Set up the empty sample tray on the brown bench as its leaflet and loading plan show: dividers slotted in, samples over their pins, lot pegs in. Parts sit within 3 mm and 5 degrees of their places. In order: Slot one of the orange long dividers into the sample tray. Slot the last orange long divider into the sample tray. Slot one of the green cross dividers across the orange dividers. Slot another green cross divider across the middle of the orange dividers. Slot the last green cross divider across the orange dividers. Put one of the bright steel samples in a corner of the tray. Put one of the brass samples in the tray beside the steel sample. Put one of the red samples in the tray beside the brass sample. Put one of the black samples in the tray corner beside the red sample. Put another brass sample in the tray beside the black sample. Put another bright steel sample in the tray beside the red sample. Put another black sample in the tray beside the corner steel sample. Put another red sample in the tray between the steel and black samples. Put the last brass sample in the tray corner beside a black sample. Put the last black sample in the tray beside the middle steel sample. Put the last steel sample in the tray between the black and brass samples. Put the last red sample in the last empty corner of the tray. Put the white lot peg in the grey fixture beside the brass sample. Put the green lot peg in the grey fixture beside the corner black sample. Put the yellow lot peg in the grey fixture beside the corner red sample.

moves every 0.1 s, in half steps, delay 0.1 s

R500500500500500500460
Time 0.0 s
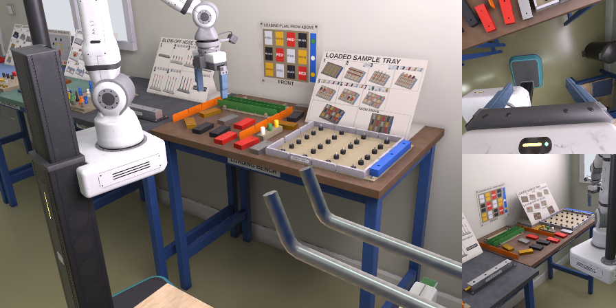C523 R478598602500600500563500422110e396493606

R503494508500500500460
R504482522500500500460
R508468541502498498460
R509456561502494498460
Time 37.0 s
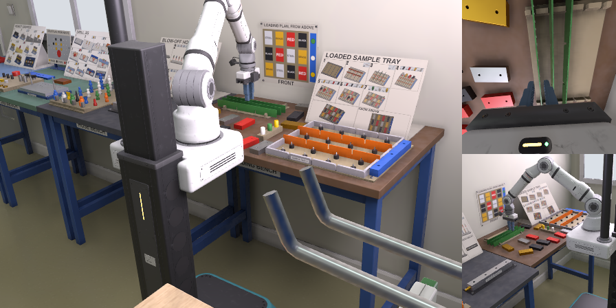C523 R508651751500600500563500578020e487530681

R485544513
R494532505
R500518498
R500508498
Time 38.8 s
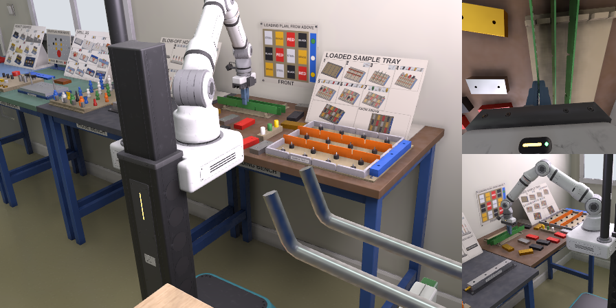C523 R505656753500600500563500577002e485533684

R548450430500516500500
R557472417500524500500
R563488412500532500500
R563496412498536500500
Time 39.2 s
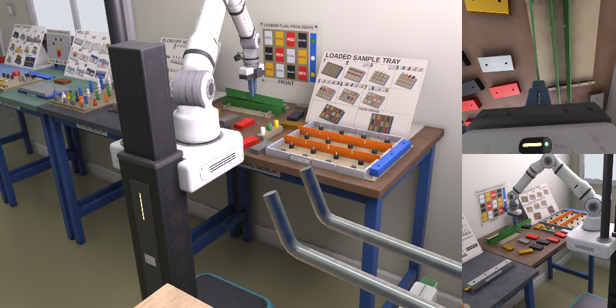C523 R515643739500600501571499570002e489522673

R562498410498536500500
R563498412498534500500
R563498412500534500500
R562500410500534500500
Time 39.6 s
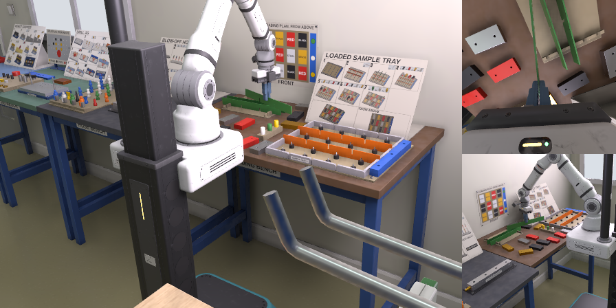C523 R529643720500600500587500549002e495516663

R562500410498536500500
R563500412498536500500
R563500412498534498500
R562500410498534498500
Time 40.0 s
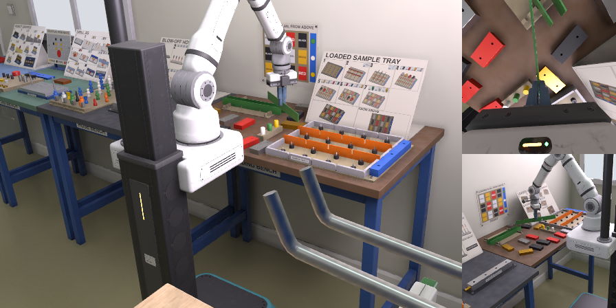C523 R542643700499600500597501524002e502513653

R562498410500534500500
R563498412500536500500
R563498412498536500500
R563500412498534498500
